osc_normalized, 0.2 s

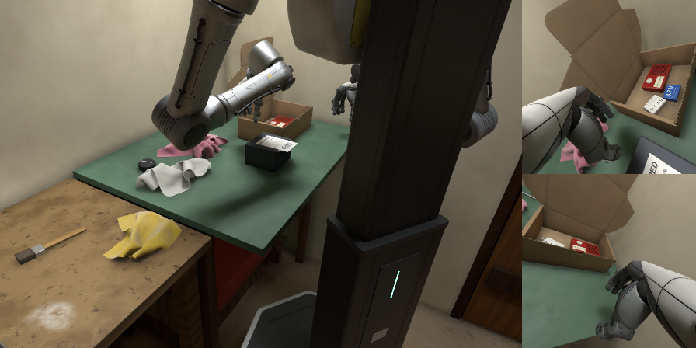R 421 -290 913, 0 1 -100, 100 1 0, 63, tips 12 11 134, 25 90 135, 7 90 135, -11 91 132. L 479 48 940, 0 -1 -100, -100 -4 0, 51, tips 13 -17 134, 24 -85 135, 6 -84 135, -11 -85 131. Base. Camera -532 506 1350, 78 -38 -50, -43 -90 3

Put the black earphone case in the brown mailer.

[0.000, 0.002, 0.001, 0.000, 0.000, 0.000, -0.21, 0.000, 0.000, 0.000, 0.000, 0.000, 0.000, 0.000, 0.000, 0.000, 0.000, 0.000, 0.000, -0.106, 0.220, 0.000, -0.001, -0.004, -0.115, 0.01, 0.000, 0.000, 0.000, 0.000, 0.000, 0.000, 0.000, 0.000, 0.000, 0.000, 0.000, 0.000, 0.000, 0.000, 0.000]
